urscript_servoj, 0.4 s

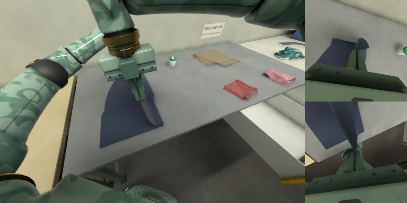R joints 133 -12 -93 78 -97 120 23, 372 107 1070, -5 -17 -98, 43 -89 14, 5. L joints 93 35 -64 73 83 -107 -82, 714 308 999, 50 20 -84, 53 -84 12, 4. Torso joints 245. Base. Head 14 49. Camera 182 21 1276, 64 16 -75, 25 -97 0
servoj([2.3130, -0.2160, -1.6206, 1.3621, -1.6975, 2.0982, 0.4015]) # right
rq_move(244) # right
servoj([1.6226, 0.6036, -1.1104, 1.2666, 1.4545, -1.8610, -1.4253]) # left
rq_move(246) # left
set_torso([0.245])
set_base([0.000, 0.000, 0.0000])
set_head([0.2495, 0.8491])

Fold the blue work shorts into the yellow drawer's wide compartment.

servoj([2.3131, -0.2133, -1.6198, 1.3654, -1.6970, 2.0985, 0.4036]) # right
rq_move(255) # right
servoj([1.6231, 0.6026, -1.1110, 1.2675, 1.4531, -1.8618, -1.4236]) # left
rq_move(241) # left
set_base([-0.014, 0.028, -0.0210])
set_head([0.2470, 0.8490])
